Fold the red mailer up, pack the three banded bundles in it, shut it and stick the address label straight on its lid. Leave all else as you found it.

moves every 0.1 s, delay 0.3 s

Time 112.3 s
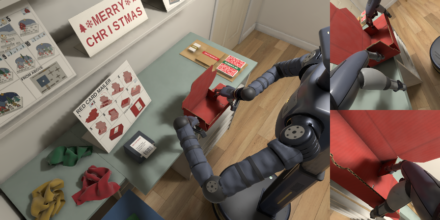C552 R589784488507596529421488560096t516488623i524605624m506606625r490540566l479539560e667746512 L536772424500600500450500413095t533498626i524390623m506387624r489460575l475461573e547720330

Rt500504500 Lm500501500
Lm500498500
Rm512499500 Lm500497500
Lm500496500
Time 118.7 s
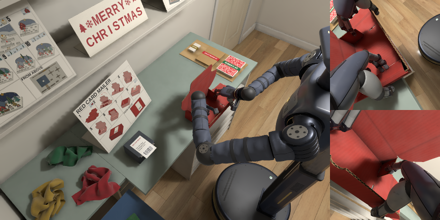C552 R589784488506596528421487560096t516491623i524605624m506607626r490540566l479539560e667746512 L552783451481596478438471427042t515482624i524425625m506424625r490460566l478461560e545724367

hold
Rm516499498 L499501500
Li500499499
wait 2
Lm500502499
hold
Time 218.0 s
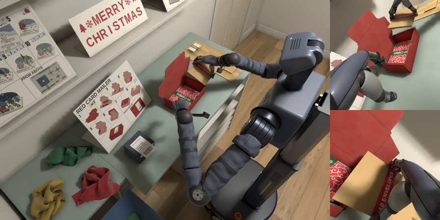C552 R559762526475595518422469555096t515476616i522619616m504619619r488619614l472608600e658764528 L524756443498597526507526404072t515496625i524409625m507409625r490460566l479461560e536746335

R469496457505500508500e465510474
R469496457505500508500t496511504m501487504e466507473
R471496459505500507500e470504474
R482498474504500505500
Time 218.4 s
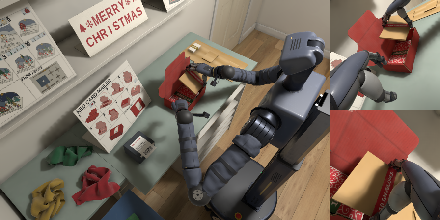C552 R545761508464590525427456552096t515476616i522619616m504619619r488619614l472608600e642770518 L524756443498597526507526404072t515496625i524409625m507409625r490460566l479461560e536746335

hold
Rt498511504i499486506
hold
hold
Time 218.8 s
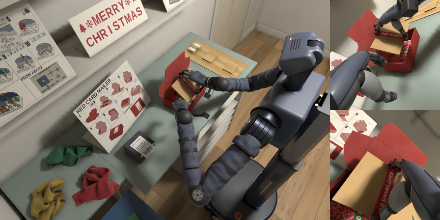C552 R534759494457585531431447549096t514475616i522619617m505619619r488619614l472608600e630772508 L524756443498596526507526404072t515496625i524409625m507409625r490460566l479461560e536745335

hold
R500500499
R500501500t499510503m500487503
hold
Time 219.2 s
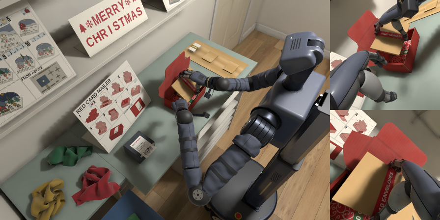C552 R534759495457585531431447549096t515475616i522619617m505618619r488619615l472608600e630772508 L524756443498597526507526404072t515496625i524409625m507409625r490460566l479461560e536746335

hold
hold
R495513503499500499500
R490526506499500498500t496509503r500497501
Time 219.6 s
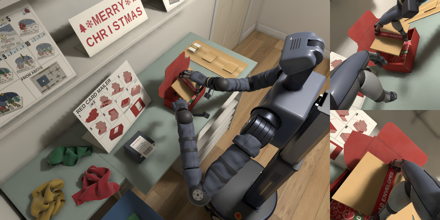C552 R534760495457585531431447549096t517476616i522619617m504618619r488619615l472608600e630772508 L524756443498597526507526404072t515496625i524409625m507409625r490460566l479461560e536746335

R491530506498500497500
R496527503498500497500
R499523501497500497500
R499520500497500497500e504501501
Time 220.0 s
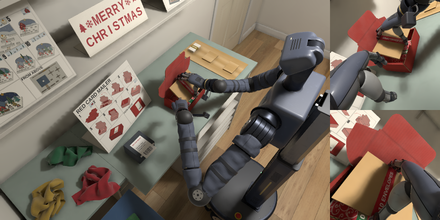C552 R532767496458586530430449550096t517476616i522619617m504618619r488619615l472608600e632773507 L524756443498596526507526404072t515496625i524409625m507409625r490460566l479461560e536746335

R499518501498500497500
R499517501498500497500t495509503
R500511501
R500503500499500499500
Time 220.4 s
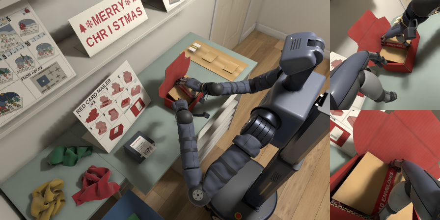C552 R531777497463589526427454551096t516476617i522619617m504618619r488619614l472608600e634774507 L524756443498596526507526404072t515496625i524409625m507409625r490460566l479461560e536746335

hold
R500500500
Rt498506503i500489504m500490503r500498501
R499500501t499502501i500497502m500497501r500499500
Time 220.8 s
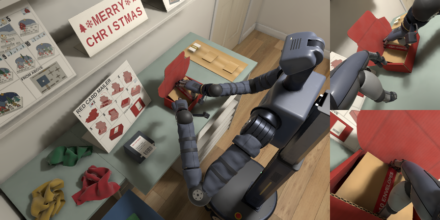C552 R531781497465590525426457552096t515476617i521619617m504618619r488619614l472608600e635774506 L524756443498596526507526404072t515496625i524409625m507409625r490460566l479461560e536746335

R498500502t499500499i500501499m500501499r500501499l500501499
R497499502t500499499i500503498m500503498r500503498l500502498
R497497502t501497497i500504497m500503497r500504497l500504497
R498490501t498496497i500504497m500504497r500504497l500505497
R499482500t499491492i500510491m500509492r500508493l499512490
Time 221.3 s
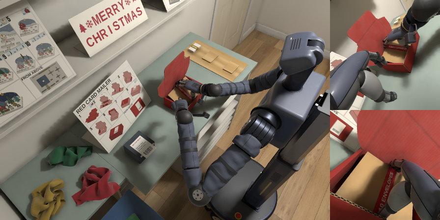C552 R530781497465590525426457552096t516474616i522619617m504619619r488619614l472608600e635774506 L524756443498596526507526404072t515496625i524409625m507409625r490460566l479461560e536746335

R500478500500500499500t499492492i500509491m500507493r500506495
R503477500t501492492i499508492m500506494
R512474500499500498500t501495493i499504495l499504495e494494507
R521473503t501498498i499501500m500501500
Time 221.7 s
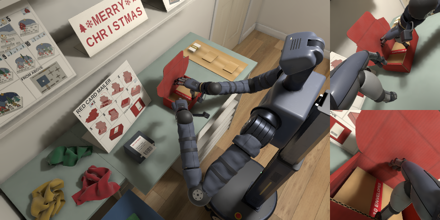C552 R529777498465590525426457552096t514471614i522623613m504624615r488625610l471614595e632773507 L524756443498596526507526404072t515496625i524409625m507409625r490460566l479461560e536746335

R528480517499500498500t500502502i500498502m500498501
R532490532t501508507i500494504m500496502
R533498542498500498500t500514509i500492505m500494502e539495527
R533501545t500513508i500493504m500495502e543492528
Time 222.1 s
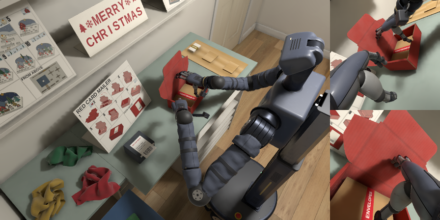C552 R534766498466591524426459552096t514465606i521630606m504629609r488629607l470622586e631771509 L524756443498596526507526404072t515496625i524409625m507409625r490460566l479461560e536746335

R532501546499500499500t500494496i500503499m500502499e545490526
R532502545499500498500i500505498m500504499e546487524
R530501545e545483521
R526501546499501499500e541481518
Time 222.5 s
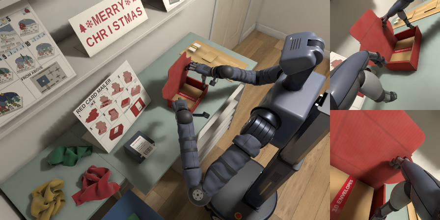C552 R548764514468592522425461553096t515476615i521622611m504624611r488629607l470623585e646769520 L524756444498596526507526404072t515496625i524409625m507409625r490460566l479461560e536746335

R521501548498502498500
R515501549498502497500
R507502550498503497500
R501502552498503497500
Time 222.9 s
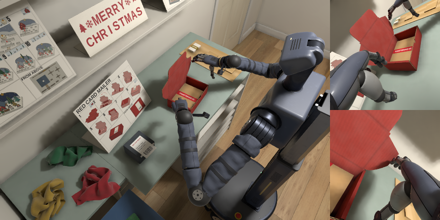C552 R561764534470593521424464554096t515466609i521627609m504628611r488629607l470623585e665762529 L524756443498596526507526404072t515496625i524409625m507409625r490460566l479461560e536746335

R496501553497503497500
R494501554497504497500
R493502553497505497500
R493502552498504497500
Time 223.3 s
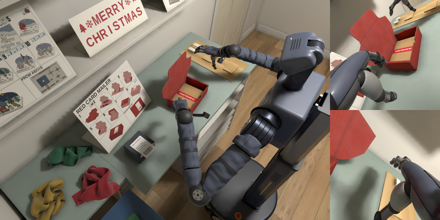C552 R565765555475595518424469558096t515466608i521627609m504628611r488629607l470623585e671755535 L524756443498596526507526404072t515496625i524409625m507409625r490460566l479461560e536746335

R492501552498504497500
R492502553498504496500
R492502553498504496500
R492502553498504497500
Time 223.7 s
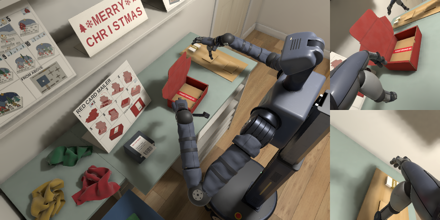C552 R563766579481597515427476563096t515466608i521627609m504628611r488629607l470623585e664750539 L524756443498596526507526404072t515496625i524409625m507409625r490460566l479461560e536746335

R492502553498504497500
R493502550498504497500
R495501530499503498500
hold
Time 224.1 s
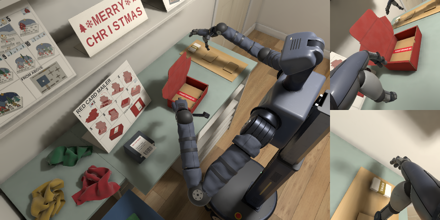C552 R560767602487598511429483569096t515466608i521627609m504628611r488629607l470623585e651744542 L524756443498596526507526404072t515496625i524409625m507409625r490460566l479461560e536746335

R500500500
hold
R499504500t500503503i500495504m500496504r500495504l501499502
R495522500499495499500t500510508i500487509m500488509r500488510l502492508
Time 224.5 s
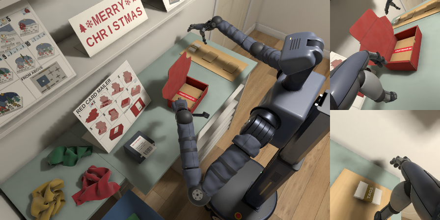C552 R558767615490599509432487572096t515466608i521627609m504628611r488629607l470623585e640737543 L524756444498597526507526404072t515496625i524409625m507409625r490460566l479461560e536746335

R491540500498491497500t500512509i500487509m500488509r500488509
R493539500499493498500t500510507i500488509m500487509r500487509l501491509
R496529499500497499500t500506503i500490507m500488507r500486507l500492507
R500523499500499500500t500503502i500489506m500488505r500487505l500491508
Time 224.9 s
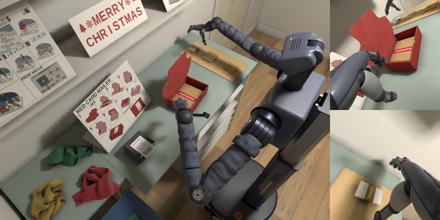C552 R557771615491599509430487570096t515469611i521623613m504624614r488624610l471621588e639737543 L524756443498596526507526404072t515496625i524409625m507409625r490460566l479461560e536746335

R501519500t500503502i500484505m500487503r500488503l501490507
R500511500t500505503i500487503m500489501r500490501l501490506
Rt500508504i500493501m500488500r500489500l501491505
R500500500t500512504i500497499m500495500r500495500l500493504
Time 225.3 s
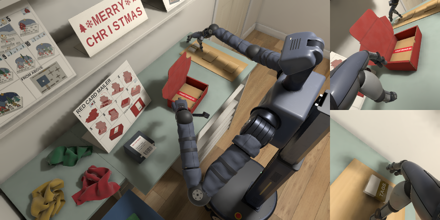C552 R555785615492599507425490565096t515480618i521609623m504608624r488607621l472610598e634739540 L524756443498597526507526404072t515496625i524409625m507409625r490460566l479461560e536746335

Rt500513503i500498499m500496500r500496500l500497502
Rt500511502i500497500l500498501
Rt500507500i500497500m500498500l500497501
Rt500505500l500497501
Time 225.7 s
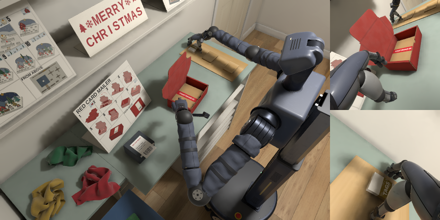C552 R555788615492599507425490565093t515487623i521596626m504594625r488595621l472599605e633739540 L524756443498597526507526404072t515496625i524409625m507409625r490460566l479461560e536746335

Ri500498500m500499500l500498501
R501499500t500509501i500495500m500497500
Rt500501500i500501500m499500500l500499501
Rm500501500l500499500
hold
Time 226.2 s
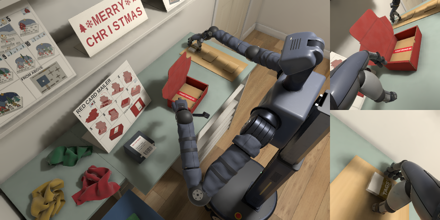C552 R555788615492599507425490565077t515500624i521592625m504592625r488593622l472595607e633739540 L524756443498597526507526404072t515496625i524409625m507409625r490460566l479461560e536746335

Rt500507500i500490500m500491500r500492500l500494502
Rt500512500i500488500m500488500r500488500l500485502
Ri500488500m500488500r500488500l500483502
Rt500510500i500488500m500488500r500488500l500488500
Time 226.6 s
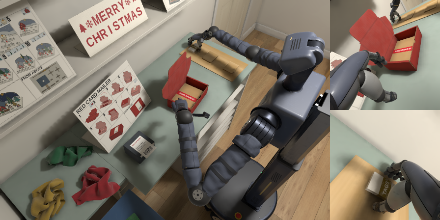C552 R556788615492599507425490565075t515502624i521592625m504592625r488593622l472593607e633739540 L524756443498596526507526404072t515496625i524409625m507409625r490460566l479461560e536746335

Rt500510500i500488500m500488500r500488500l500491499
Rt500509500i500488500m500488500r500488500l500489500
R500500500t500503499i500500499m500501499r500499500l500499500
Rt500512498i500499499m500502499r500499499
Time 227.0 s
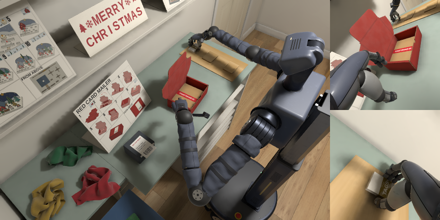C552 R556788615492599507425490565050t515514625i521579625m504579625r488580622l472577610e633739540 L524756443498596526507526404072t515496625i524409625m507409625r490460566l479461560e536746335

Rt500520497i500496499m500501499r500499499
Ri500493499m500498499r500498499
Rt500519497i500489498m501493499r500498500l500498500
Rt499518497i500488498
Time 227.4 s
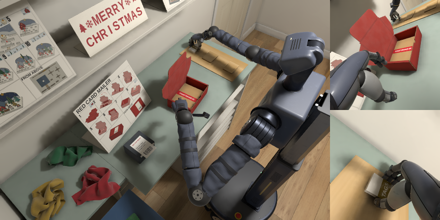C552 R555788615492599507425490565047t516513624i521575625m504576625r488575622l472572609e633739540 L524756443498596526507526404072t515496625i524409625m507409625r490460566l479461560e536746335

hold
hold
R500483499
R501468496
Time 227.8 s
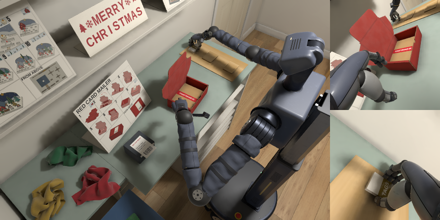C552 R555788615492599507425490565045t516516624i521576625m504576625r487576622l472572609e633739540 L524756443498596526507526404072t515496625i524409625m507409625r490460566l479461560e536746335

R504467484500499500500
R507478468499498500500e533511504
R510486456499497500500
R512490449500496500500
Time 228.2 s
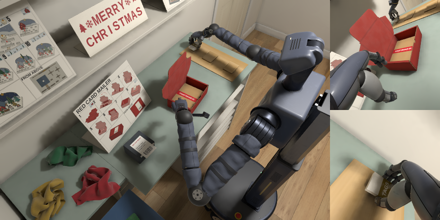C552 R555781615492599507425489565045t516515624i521575625m504576626r487576622l472571609e635739541 L524756444498597526507526404072t515496625i524409625m507409625r490460566l479461560e536746335

R512492446500496500500
R512492446499496500500
R511492446498496500500
R511492446499496500500
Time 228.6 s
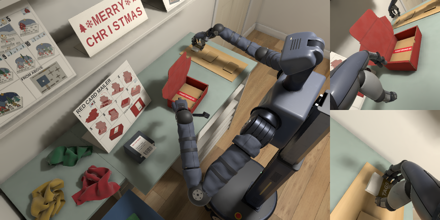C552 R559774598492599507422489562045t516515624i521575625m504576626r487576622l472571609e651745542 L524756444498597526507526404072t515496625i524409625m507409625r490460566l479461560e536746335

R511492446499497499500
R510492447499497499500
R505493449499497500500
R499495450499497500500
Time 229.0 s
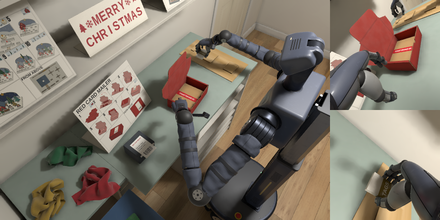C552 R564770574491599507419489558045t516515624i521575625m504576626r487576622l472571609e663749540 L524756443498597526507526404072t515496625i524409625m507409625r490460566l479461560e536746335

R492497452
R485498455
R479499458499499500500
R475500459
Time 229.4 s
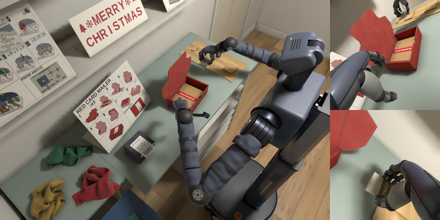C552 R567767552491599506417489554045t516515624i521575625m504576626r487576622l472571609e666752538 L524756443498597526507526404072t515496625i524409625m507409625r490460566l479461560e536746335

R474500459
R474501459
R474501460
R474500460e463503485
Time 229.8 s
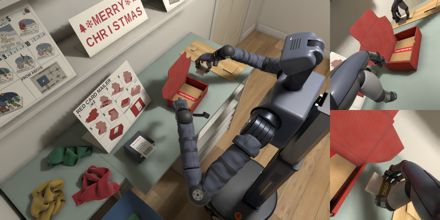C552 R558767533491599505416489554045t516515624i521575625m504576626r487576622l472571609e654757534 L524756443498597526507526404072t515496625i524409625m507409625r490460566l479461560e536746335

R474500460
R475500460t498518497r501497499
R475500460
R476500463
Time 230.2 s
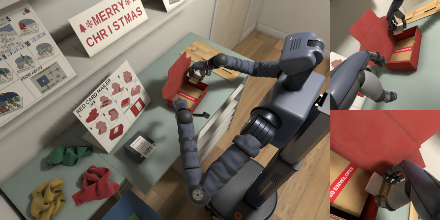C552 R547767516491599505416490554045t516515624i521575625m504576626r487576622l472571609e638760527 L524756443498597526507526404072t515496625i524409625m507409625r490460566l479461560e536746335

R485500476
hold
hold
R501500501
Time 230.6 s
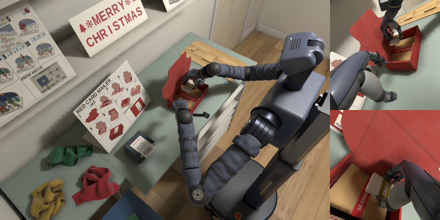C552 R536767499491599505416490554045t514515624i521575625m504576626r488576622l472571609e623761518 L524756443498597526507526404072t515496625i524409625m507409625r490460566l479461560e536746335

Rt501518497i500490499m499494499r500498500 L500500500
R498500501 L498500501 B498500500
R496500503 L495500503 B495500500
R494499505 L494500505 B492500500
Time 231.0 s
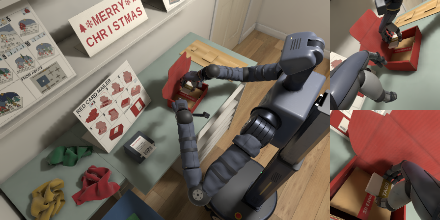C552 R535767497491599505416489553045t514515624i521575625m504576626r488576622l472571609e621761517 L524756444498597526507526404072t515496625i524409625m507409625r490460566l479461560e536746335

R492499507 L493499506 B489500500
R491500508 L491500507 B487500500
R490500507 L490499507 B487500500
R491499507 L490500507 B487500500
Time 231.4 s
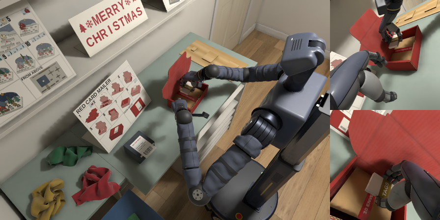C552 R534767497491599505416490553045t515515624i521575626m503576626r488577622l472571609e622760516 L523756444498597526507526404072t515496625i524409625m507409625r490460566l479461560e537746335

R491499507 L492500507 B489500500
R494500505 L494500506 B491500500
R496500503 L496500503 B494500500
L498500502
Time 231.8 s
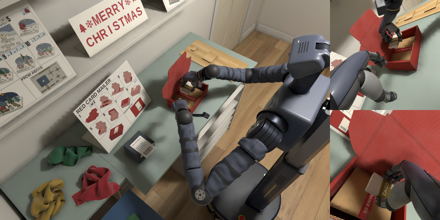C552 R535767497491599505416490553045t515515624i521575626m503576626r488577622l472571609e625759512 L524756443498597526507526404072t515496625i524409625m507409625r490460566l479461560e539748336

hold
hold
L500500500
hold
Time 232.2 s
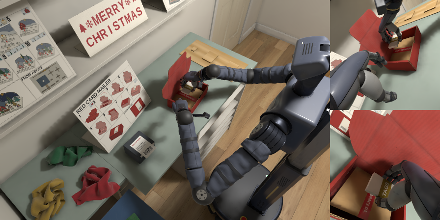C552 R535767496491599505416489553045t515515624i521575626m503576626r488577622l472571609e626758511 L524756443498596526507526404072t515496625i524409625m507409625r490460566l479461560e541748337

hold
hold
hold
R499519501
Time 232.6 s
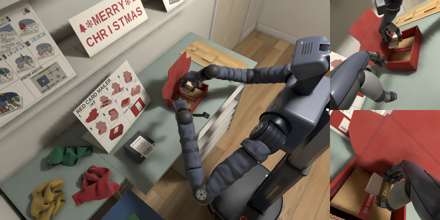C552 R535767497491599505416489553045t515515624i521575626m503576626r488577622l472571609e626758511 L524756443498597526507526404072t515496625i524409625m507409625r490460566l479461560e540748337

R498536502
R498536503500500499500
R499524502t502519497i499490498m501494498
R500518501500500499500
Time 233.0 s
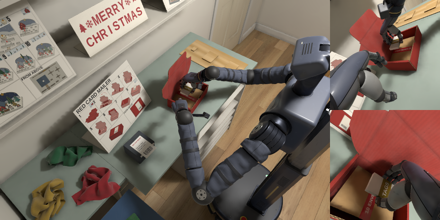C552 R534773497491599505416490553045t515515624i521575626m503576626r488577622l472571609e627759510 L524756443498596526507526404072t515496625i524409625m507409625r490460566l479461560e540748337

R500515500
R500508500
hold
hold
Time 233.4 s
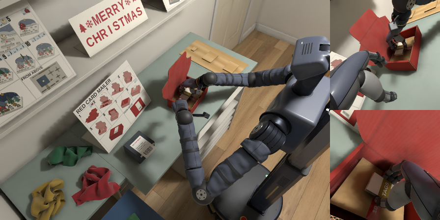C552 R534783498493600505416491553045t516515625i520575626m504575625r488576622l472571609e630763509 L524756443498597526507526404072t515496625i524409625m507409625r490460566l479461560e540748337

hold
R500500500
hold
Rt500518497
hold
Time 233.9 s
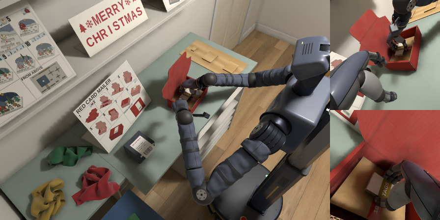C552 R534784497493600505416491553045t516515625i520575626m504575625r488576622l472571609e631763508 L524756443498596526507526404072t515496625i524409625m507409625r490460566l479461560e541748337

Rt500511499i500494499m500497499 L492502502
Rt500502500i500499500m500499500r500499500 L473508509502498500500
Rt500499500i500501500m500501500r500501500l500501500 L456513514503496500500
Rt500498500i500503500m500503500r500503500l500503500 L450515516503496500500
R500498501501499502500t500497500i500504500m500504500r500505500l500505500 L455513515502497501500
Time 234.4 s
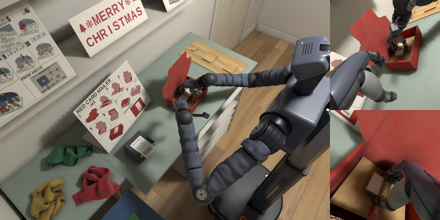C552 R534784497493600505416491553045t516515625i520575626m504576625r488576622l472571609e631763508 L523756443498596526507526404072t515496625i524409625m507409625r490460566l479461560e540748337

R502490500505498509500t500494500i500507500m500506500r500507500l500509500 L466508513501499501500
R503484501508497514500t500488500i500513500m500513500r500513500l500519499 L476504511500501501500
R502485501509497516500t500491500m500511500 L483501510500503500500
R500488503509497517500 L486500510499503500500
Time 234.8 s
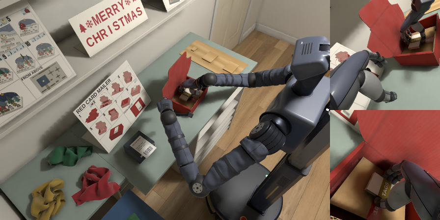C552 R534783498492599506416490553050t516513625i520578626m504578625r488579622l472574609e631763509 L503762450497595530511530405072t515496625i524409625m507409625r490460566l479461560e538752346

R499492503509497517500t499499500 L486500510499503500500
R498493504509497517500 L486500509499503501500
R498494504508497517500 L487501509498504500500
R499495504508497517500e520506501 L487500509498504500500
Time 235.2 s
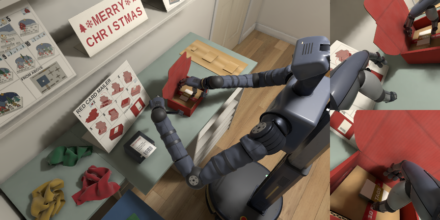C552 R534777499469593517419464546073t516503625i520591626m504590626r488591622l472591608e639766511 L495763455498596529508529405072t515496625i524409625m507409625r490460566l479461560e534751354

R498495504509497517500 L487500510499503500500
R498497504508497516500 L491500512499503501500
R498502504506497513500 L499500515499503500500
R498507503505498510500i501500500 L508500518500503500500
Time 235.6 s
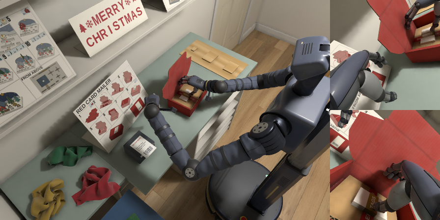C552 R532774501446580527429440537073t515502625i520591626m504591625r488592622l472591609e648769511 L489764459500596527503527404072t515496625i524409625m507409625r490460566l479461560e531749362

R498512502503499506500 L515500521500503500500
R499514501502500503500 L520499516501502501500
R499512502 L524500501503500500500
R498509502t500491499 L528502488506498500500
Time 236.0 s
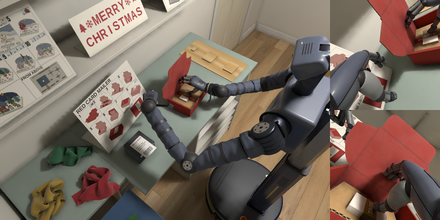C552 R530773502430565531441424527072t515503625i521591626m504591625r488592622l472591609e654773508 L488764465501597526498526403072t515496625i524409625m507409625r490460566l479461560e530748370

Rt500487499 L531503486509495500500
Rt500484499r499500500 L535504492511493500500
Rt501481499 L538503502511490500500i500500501
Rt502479499 L536502512509487501500
